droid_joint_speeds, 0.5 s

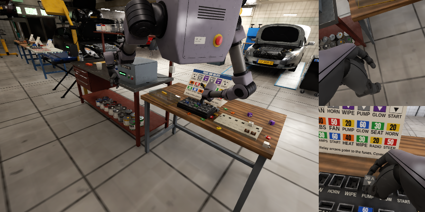R joints -25 19 93 -25 -43 118, 351 -457 84, 49 16 -86, 19 -98 -8, 11, tips 15 28 124, 22 64 125, 5 45 63, -12 43 56, -28 40 51. L joints 55 -1 32 6 -90 -46, 598 259 217, -46 34 -82, -51 65 56, 24, tips 15 -20 124, 23 -73 125, 5 -44 74, -11 -40 66, -27 -38 59. Torso joints 664. Base. Camera -567 431 631, 80 -40 -46, -43 -90 4

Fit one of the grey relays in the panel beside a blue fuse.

[0.01, -0.01, -0.04, -0.02, 0.03, 0.01, 1.00, 0.000, 0.000, 0.000, 0.000, 0.000, 0.000, 0.000, 0.000, 0.000, 0.000, 0.000, 0.000, 0.000, 0.000, 0.000, 0.00, 0.00, 0.00, 0.00, 0.00, 0.00, 0.75, 0.000, 0.000, 0.000, 0.000, 0.000, 0.000, 0.000, 0.000, 0.000, 0.000, 0.000, 0.000, 0.000, 0.000, 0.000, 0.000, 0.000, 0.000, 0.000]
